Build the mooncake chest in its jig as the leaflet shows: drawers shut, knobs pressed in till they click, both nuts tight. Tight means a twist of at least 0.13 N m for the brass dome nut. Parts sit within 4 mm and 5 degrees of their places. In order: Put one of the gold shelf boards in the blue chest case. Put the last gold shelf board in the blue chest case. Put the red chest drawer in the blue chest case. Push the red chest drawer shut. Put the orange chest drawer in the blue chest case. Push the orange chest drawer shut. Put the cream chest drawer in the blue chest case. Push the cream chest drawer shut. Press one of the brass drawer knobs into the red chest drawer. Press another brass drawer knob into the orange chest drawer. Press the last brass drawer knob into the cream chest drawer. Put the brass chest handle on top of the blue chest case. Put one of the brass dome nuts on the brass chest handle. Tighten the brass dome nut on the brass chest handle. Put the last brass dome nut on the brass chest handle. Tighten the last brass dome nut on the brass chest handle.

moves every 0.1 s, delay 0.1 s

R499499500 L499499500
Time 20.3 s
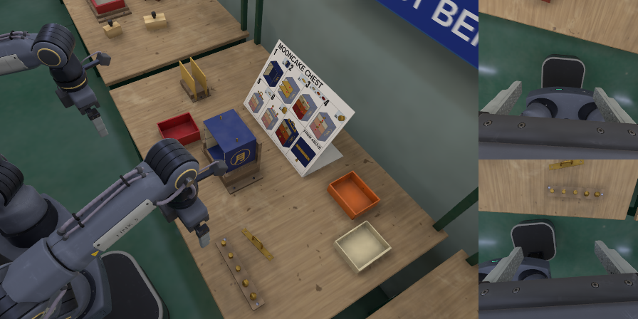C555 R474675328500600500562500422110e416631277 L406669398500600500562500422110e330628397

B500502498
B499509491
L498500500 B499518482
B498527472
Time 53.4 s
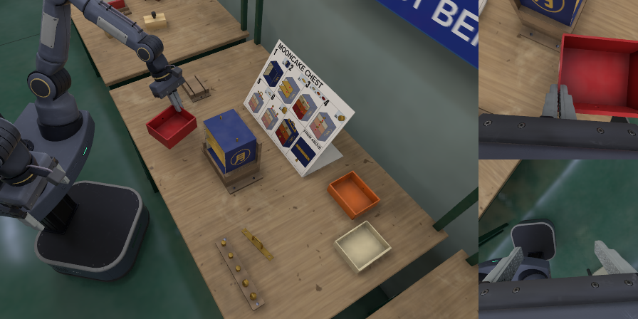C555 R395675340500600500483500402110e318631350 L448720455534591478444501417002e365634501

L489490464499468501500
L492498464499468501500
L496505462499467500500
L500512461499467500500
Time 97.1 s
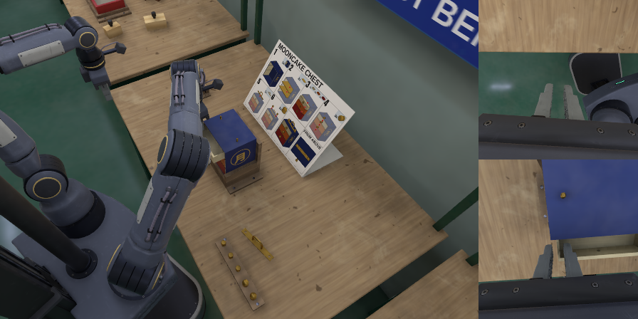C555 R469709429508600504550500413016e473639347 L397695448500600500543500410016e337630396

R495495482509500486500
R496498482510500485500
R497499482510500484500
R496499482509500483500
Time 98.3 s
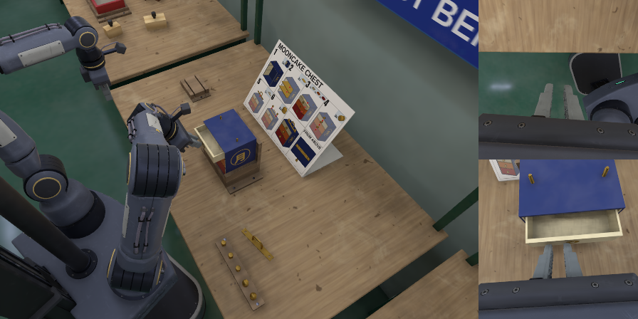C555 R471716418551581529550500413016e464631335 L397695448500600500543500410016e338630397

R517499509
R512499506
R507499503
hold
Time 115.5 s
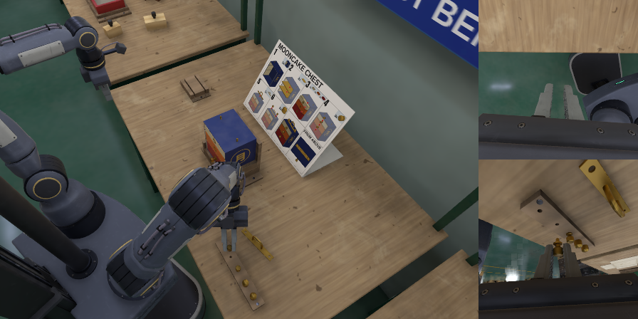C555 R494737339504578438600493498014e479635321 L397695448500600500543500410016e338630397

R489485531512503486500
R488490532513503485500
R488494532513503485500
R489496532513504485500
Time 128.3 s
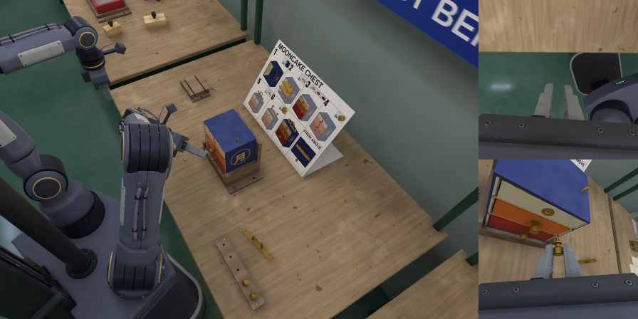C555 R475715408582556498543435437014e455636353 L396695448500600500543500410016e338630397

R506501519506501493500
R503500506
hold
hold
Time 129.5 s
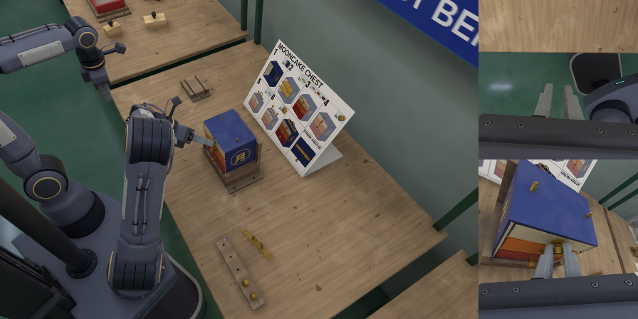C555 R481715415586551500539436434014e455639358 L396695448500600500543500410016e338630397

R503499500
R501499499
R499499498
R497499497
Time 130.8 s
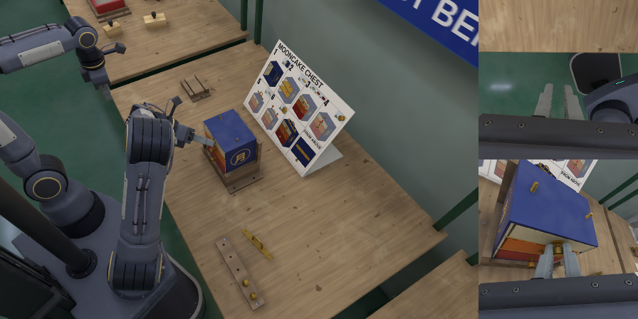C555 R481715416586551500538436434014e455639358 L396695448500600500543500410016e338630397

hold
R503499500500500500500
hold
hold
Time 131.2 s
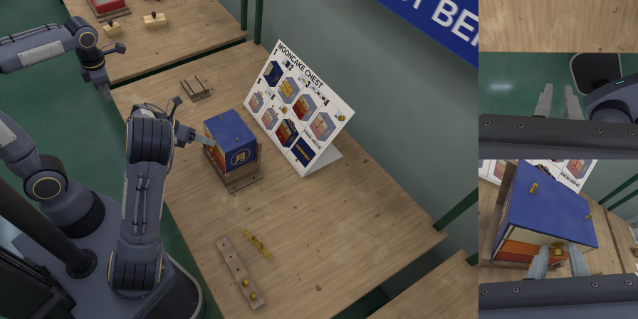C555 R481715416586551500538436434029e455639358 L397695448500600500543500410016e338630397

R499500498
R491500493
R482499486501500500503
R478494477502504502500
R482492470504508504500
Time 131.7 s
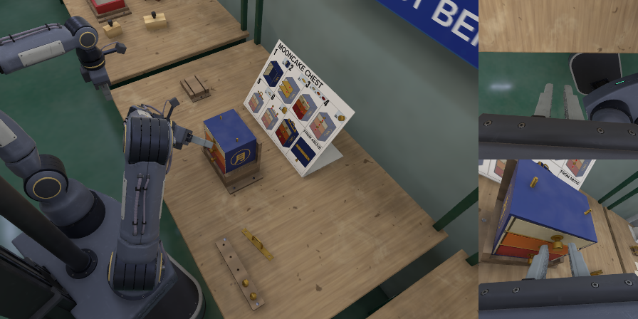C555 R477715413586551500538436433029e453637356 L397695448500600500543500410016e338630397

R492494467507512506500
R504500468508515508500
R513504471509516509500
R516506472509517509500
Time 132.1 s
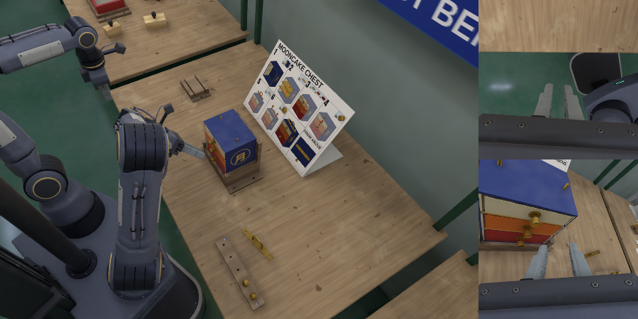C555 R475714400580559491531447421032e456633347 L397695448500600500543500410016e338630397

R516507474509516508500
R516508475509516508500
R518508475509516508500
R519508476509516509500
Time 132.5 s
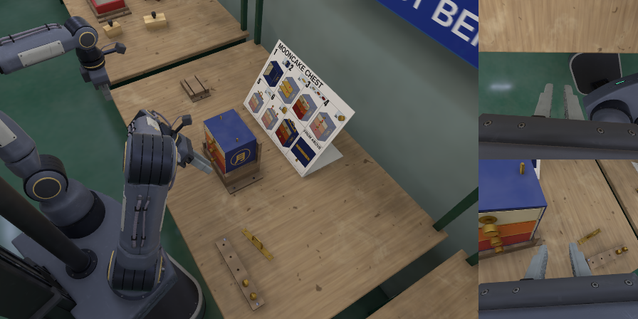C555 R481717390569570482516461409032e461631338 L397695448500600500543500410016e338630397

R518508476509516509500
R518508475509516509500
R517508476509516508500
R517508477509516508500
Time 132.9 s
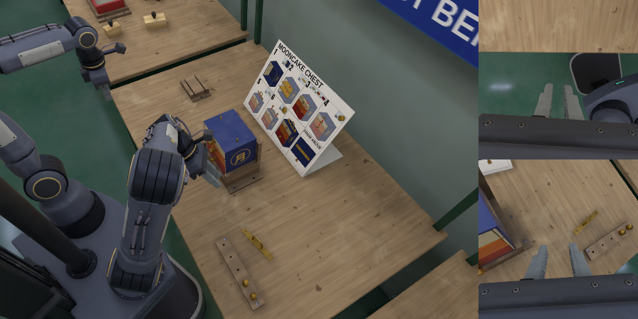C555 R489721380556580478499474403032e465630327 L397695448500600500543500410016e338630397

R517508478509516508500
R518508477509516508500
R517508477509516508500
R517508478509516508500
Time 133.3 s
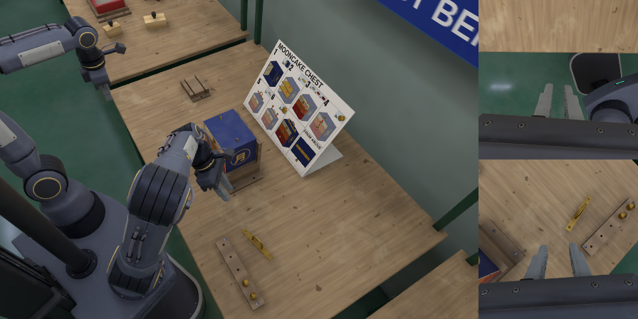C555 R496724371541588477479485403032e467630317 L397695448500600500543500410016e338630397

R517508478509515508500
R517507478509515508500
R517507478509516509500
R518508479509516509500
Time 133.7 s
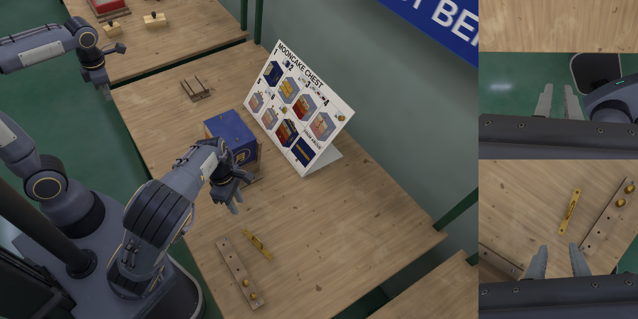C555 R503728362525595482459494409032e467630309 L397695448500600500543500410016e338630397

R518509479509516508500
R517510479509516508500
R517512479509516508500
R517516480509515508500
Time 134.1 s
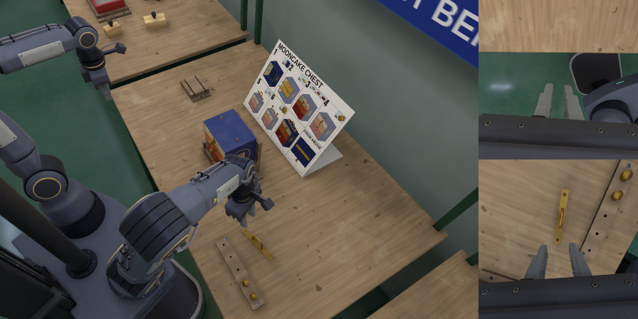C555 R511732354510599490439499421032e468630306 L397695448500600500543500410016e338630397

R515524482508514507500
R512528486506511505500
R507520491503506503500
hold
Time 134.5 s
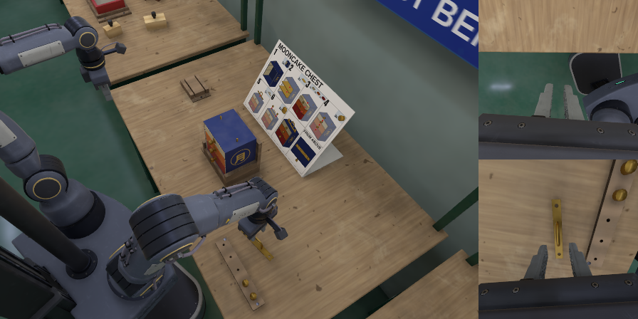C555 R517742347500600500426500433032e473632308 L397695448500600500543500410016e338630397

hold
hold
hold
hold
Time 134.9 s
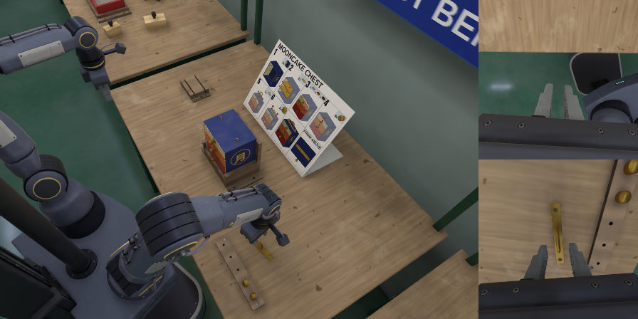C555 R517742347500600500426500433032e473632308 L397695448500600500543500410016e338630397

R499499500
R498499500
hold
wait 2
R499510500
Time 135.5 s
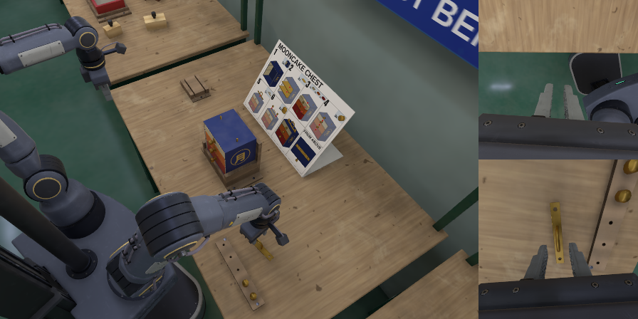C555 R517742347500600500426500433032e472632308 L397695448500600500543500410016e338630397

R499520500
R500523500
R500518499
R499510499
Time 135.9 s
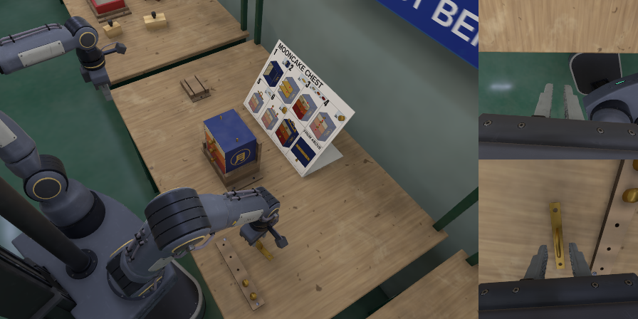C555 R517750347500600500426500433032e477634313 L397695448500600500543500410016e338630397

R499503499
hold
R499499499501500500468
hold
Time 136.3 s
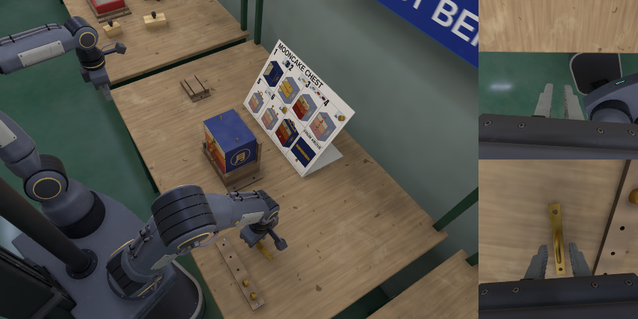C555 R517752347500600500426500433032e477634313 L397695448500600500543500410016e338630397

hold
hold
hold
hold
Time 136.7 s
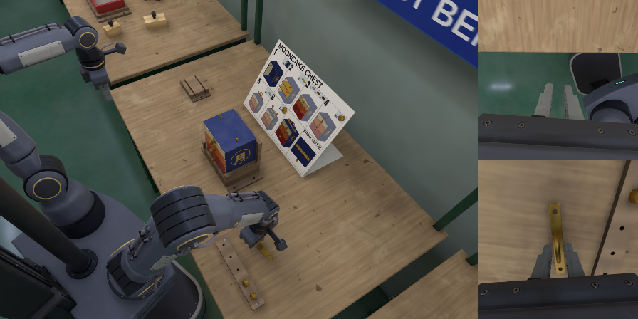C555 R517751347500600501426500433006e477634313 L397695448500600500543500410016e338630397

hold
hold
R500498500
R499489500
R499476501
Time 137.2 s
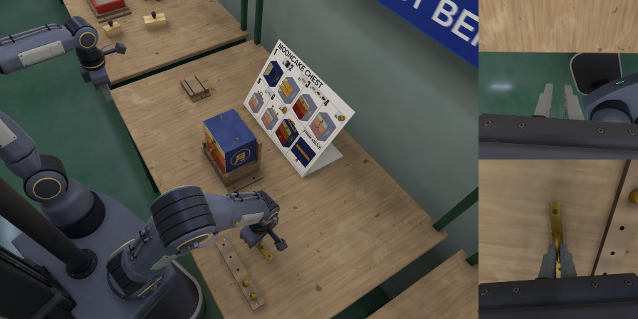C555 R517750347500600500426500433006e477634312 L397695448500600500543500410016e338630397

R498461505500501499500
R496452509
R494450516500501500500
R492450522500502500500
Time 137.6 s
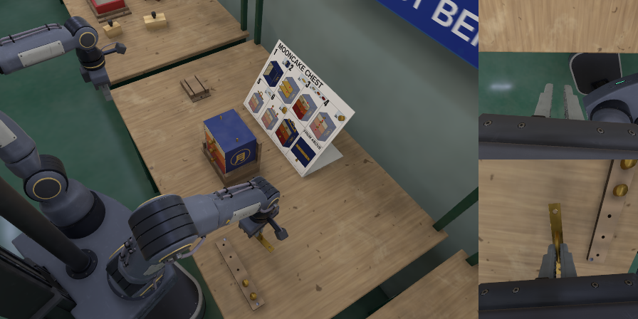C555 R515732351501600501425501434006e468631305 L397695448500600500543500410016e338630397

R490455528
R489457532500502500500
R488461534500503501500
R487463537500504501500
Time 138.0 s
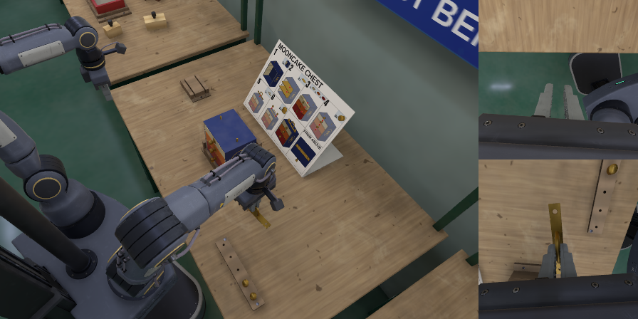C555 R512715364500600500423500437006e466630305 L397695448500600500543500410016e338630397

R487466539500503500500
R486468541500503500500
R485469543500503500500
R486473544500503500500
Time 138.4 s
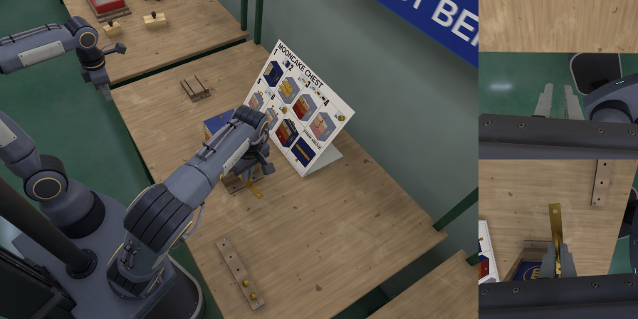C555 R506701381500600500420500440006e469630313 L397695448500600500543500410016e338630397

R485476546500504500500
R485480547501504500500
R485484548501504500500e506508538
R484487550501504500500e506511543
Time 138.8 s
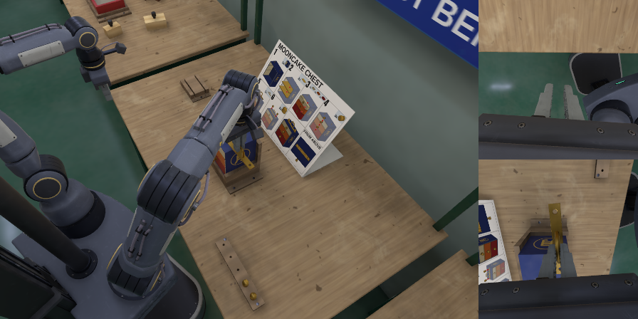C555 R501693400500600500417500445006e471632328 L397695448500600500543501410016e338630397

R484493551500504500500
R485498550500503500500
R487510541500503500500
R490519530
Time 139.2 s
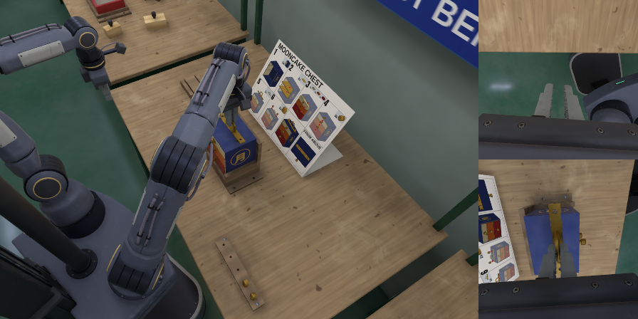C555 R495693421499600499414499449006e472638346 L397695448500600500543500410016e337630396

R495516515501501499500
hold
hold
hold
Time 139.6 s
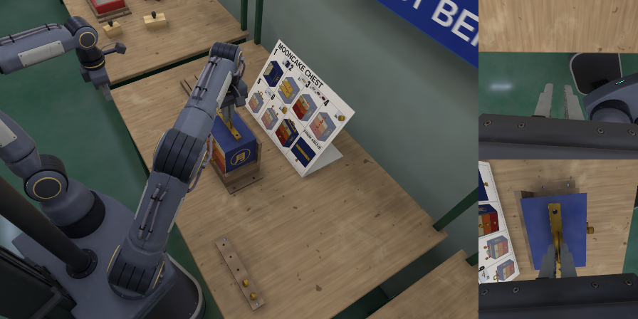C555 R494697425500600500413500450006e472640349 L397695448500600500543500410016e337630396

hold
hold
R500499498
R501499498
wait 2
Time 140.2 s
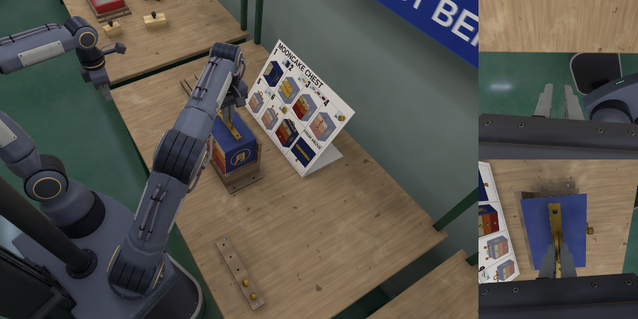C555 R494697424500600500413500450006e472640349 L397695448500600500543500410016e337630396

hold
R499503498501500501500
R499506498
R499509498
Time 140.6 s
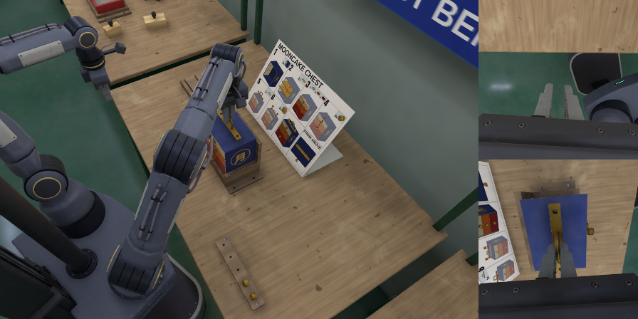C555 R494698424499600501413500450006e472640349 L397695448500600500543500410016e337630396

R499509499
R500510499
R500509499
hold
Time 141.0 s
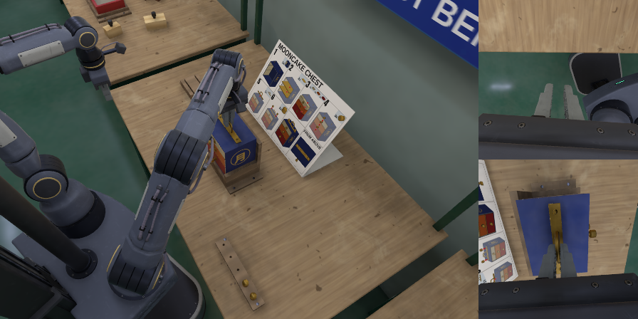C555 R494703424499600501413500450006e472640349 L397695448500600500543500410016e337630396

R500501499
hold
hold
R500501499500500500518
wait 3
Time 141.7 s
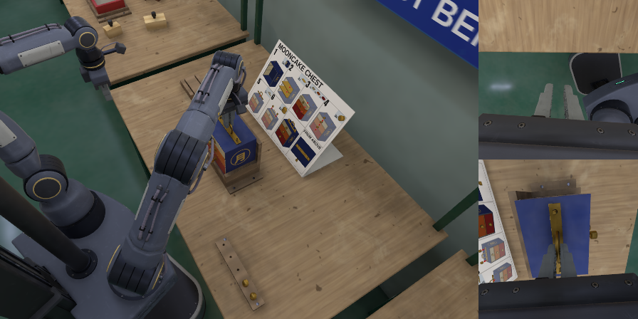C555 R494703424499600501413500450017e472640349 L397695448500600500543500410016e337630396

hold
hold
R499491499
R499479499
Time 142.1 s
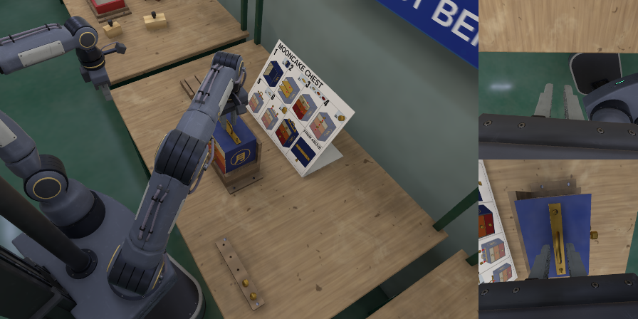C555 R494702424499600500413500450024e472640349 L397695448500600500543500410016e337630396

R501470491501496500509
R503468476500488500500
R505477460500479500500
R506496449500473500500
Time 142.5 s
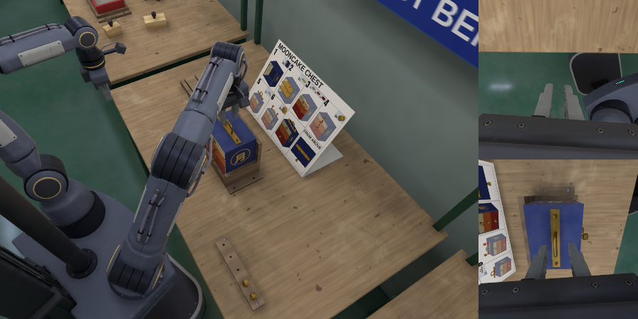C555 R495691416499600501422500437033e472636341 L397695448500600500543500410016e337630396

R507512445500471500500
R507520444500470499500
R507523446500470500500
R506524447500471500500
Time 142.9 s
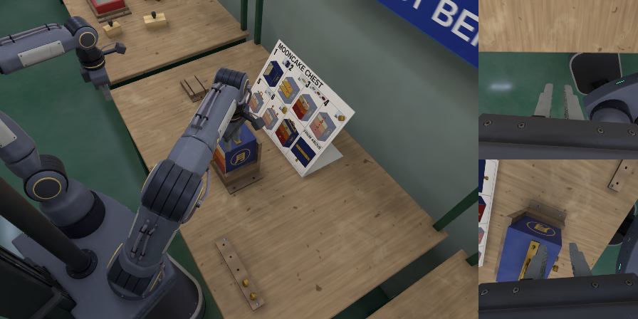C555 R498698394500600501455501411033e471631320 L397695448500600500543500410016e338630397

R506525448499471500500
R507525447499471500500
R507525446500471500500
R507524447500471500500
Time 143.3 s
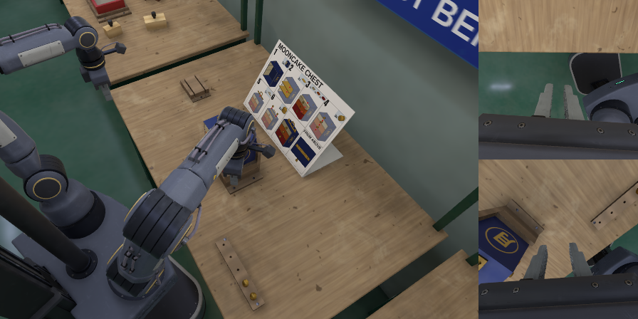C555 R500709372499600501495501400033e466630304 L397695448500600500543500410016e338630397

R506524448500471499500
R506524448499471499500
R506525447499471500500
R506524448500471500500
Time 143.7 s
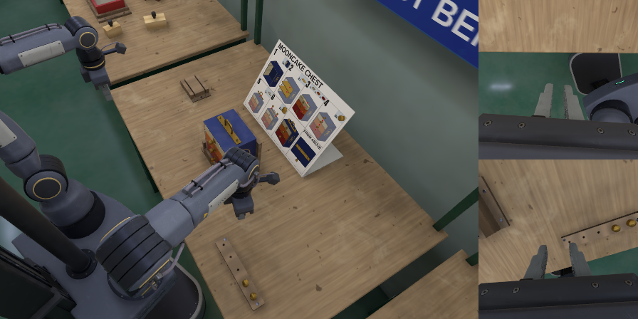C555 R503719351500600500535500406033e459630294 L397695448500600500543500410016e338630397

R506526447500470500500
R506526448500471499500
R506529449499472499500
R506531451499473499500
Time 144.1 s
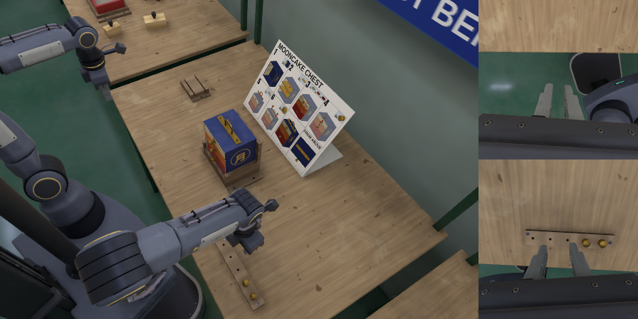C555 R505731330500600501569501428033e453630289 L397695448500600500543500410016e338630397

R505533458499476500500
R504535467500481500500
R502528480500489500500
R501515490
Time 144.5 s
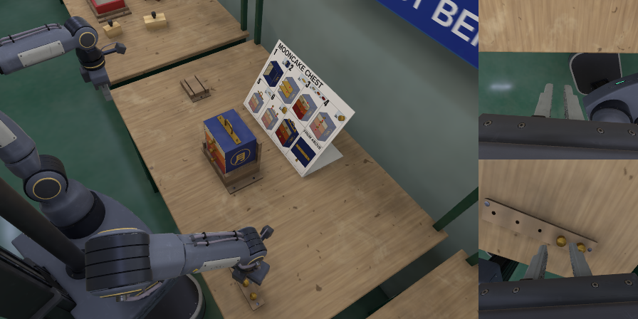C555 R507744316499600501586501449033e457629293 L397695448500600500543500410016e338630397

R500503497499498499500
hold
R499499500500500500500
hold
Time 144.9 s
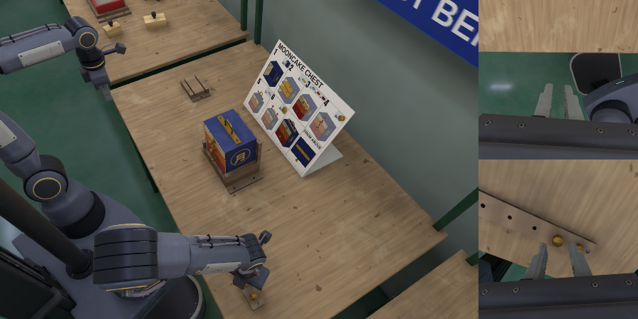C555 R507745315500600500587500450033e458629294 L397695448500600500543500410016e338630397

hold
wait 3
R500499501
hold
hold
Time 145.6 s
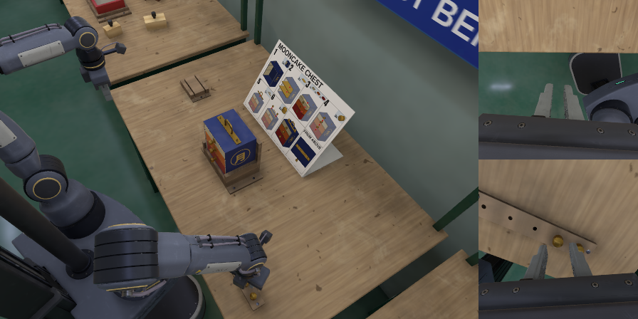C555 R507745316500600500586500450033e458629294 L397695448500600500543500410016e338630397

hold
R499510500
R499520500
R499522500
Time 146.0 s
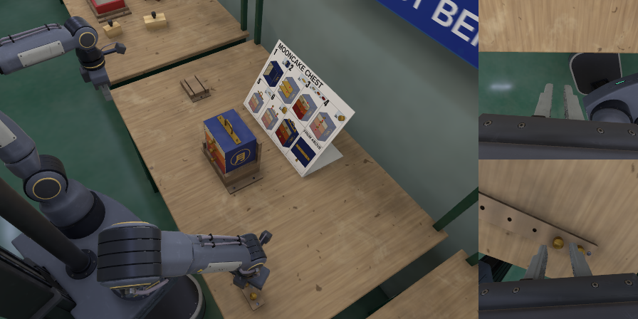C555 R507749316500600500586500450033e462630296 L397695448500600500543500410016e338630397

R499517500500500499467
R499509499
hold
hold
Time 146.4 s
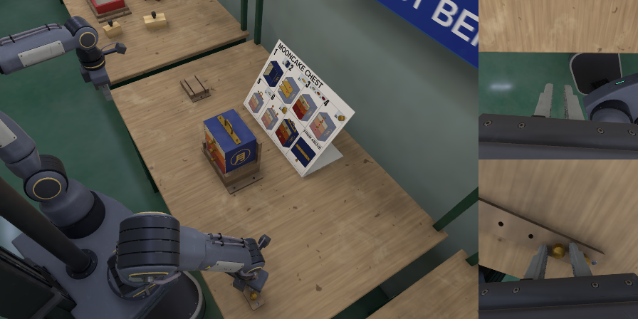C555 R507754316500600500586500450019e466631299 L397695448500600500543500410016e338630397

hold
hold
R499497500
R499488501500499500500
R500477503500497500500
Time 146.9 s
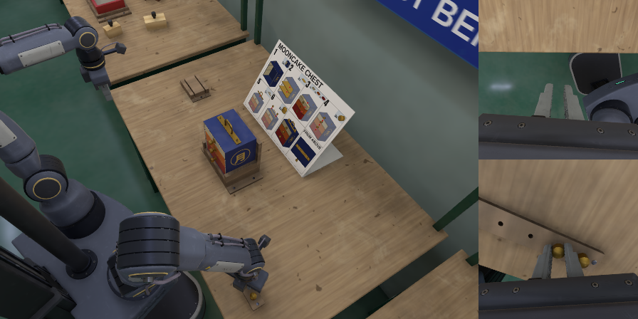C555 R507753316500600500586500450018e464630298 L397695448500600500543500410016e338630397

R502468512500488500500
R504467523500478500500
R505477532500469500500
R506491537500465500500
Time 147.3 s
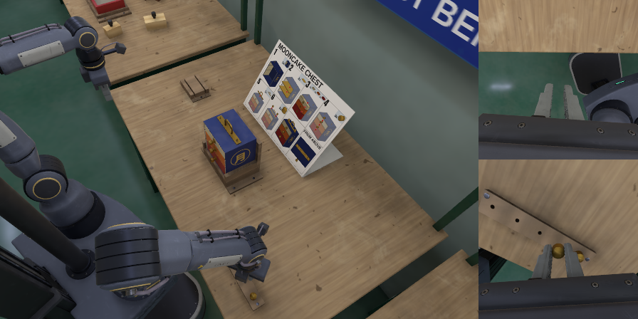C555 R508741322501600500595499469018e458629294 L397695448500600500543500410016e338630397

R507503539500463500500
R506507539500464500500
R505507539501464500500
R505505539501464500500
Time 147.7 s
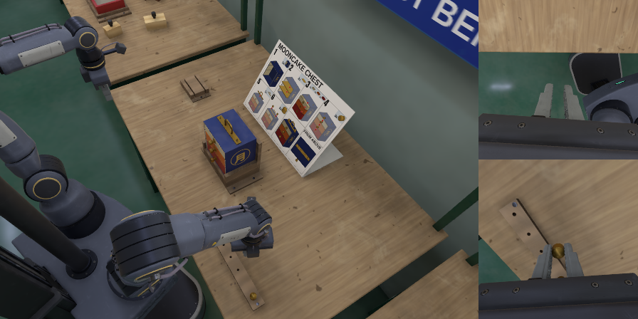C555 R511742338500600500598500521018e468631303 L397695448500600500543500410016e338630397

R503501539501464500500
R501497540500463500500
R499490540500464500500
R497485541500463500500
